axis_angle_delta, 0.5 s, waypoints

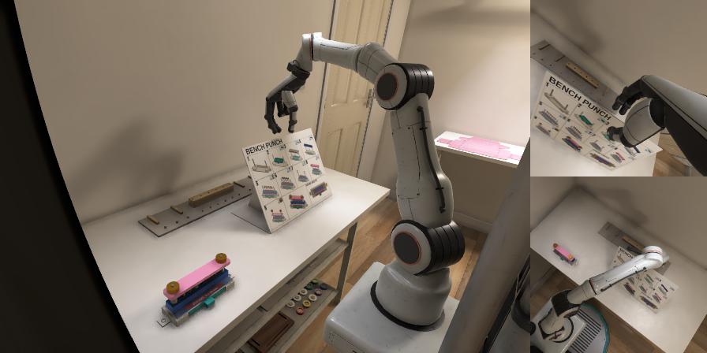R 648 -227 1102, -24 -1 -97, 97 4 -24, 42, tips 21 35 177, 34 98 178, 9 98 178, -14 57 94, -30 55 85. Base. Camera -19 693 1406, 57 -71 -41, -76 -65 7

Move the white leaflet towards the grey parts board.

position: 0.0 -0.5 5.5; rotation: -0.02 0.07 -1.00 2.2; gripper: 4.2; thumb: 0.0 0.0 0.0; index: 0.0 0.0 0.0; middle: 0.0 0.0 0.0; ring: 0.0 0.1 0.0; little: 0.0 0.0 0.0
base: 0.0 0.0 0.0
